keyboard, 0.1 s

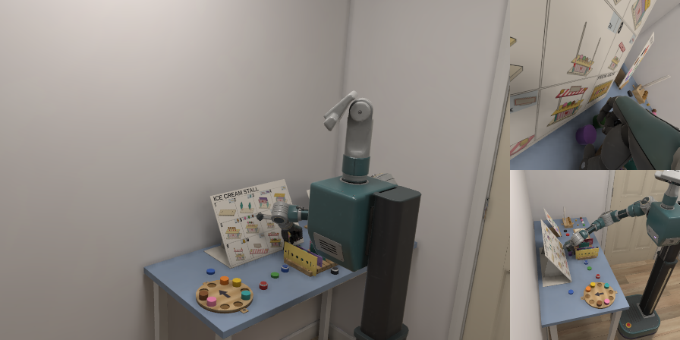R 186 880 1844, 16 99 -5, 40 -1 92, 28, tips 19 17 107, 16 75 108, 6 43 74, -10 40 66, -22 39 59. Base. Camera 910, 1 28 96, 100 -4 0

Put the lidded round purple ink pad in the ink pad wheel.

> x1
